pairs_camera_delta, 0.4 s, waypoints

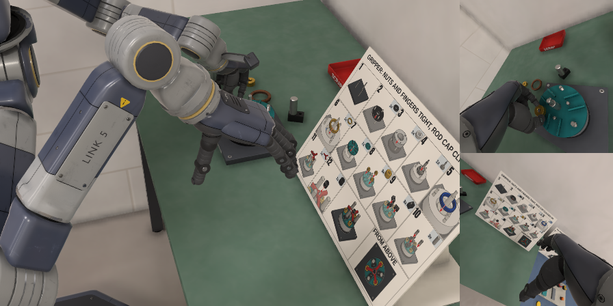R 15 20 819, 2 77 64, 96 -19 20, 96, tips 15 -12 123, 21 106 124, 4 106 125, -13 107 122, -28 104 102. L 13 -120 1374, 2 77 63, -49 56 -67, 9, tips 15 -30 124, 16 -65 125, 7 -44 66, -9 -40 59, -21 -40 54. Base. Camera 865, -2 -77 -64

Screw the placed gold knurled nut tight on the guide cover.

R: position x=+0 y=-1 z=+0 rotation rx=+0.0 ry=+0.1 rz=-0.1 thumb thumb_x=+0 thumb_y=+0 thumb_z=+0 | L: position x=+0 y=+0 z=+0 rotation rx=+0.4 ry=+20.6 rz=+16.7 grip=-9 thumb thumb_x=+1 thumb_y=-16 thumb_z=-5 index index_x=+2 index_y=+15 index_z=-5 middle middle_x=+0 middle_y=-1 middle_z=-4 ring ring_x=-1 ring_y=-2 ring_z=-3 little little_x=+0 little_y=-1 little_z=-1 | base forward=+0 left=+0 turn_left=+0.0
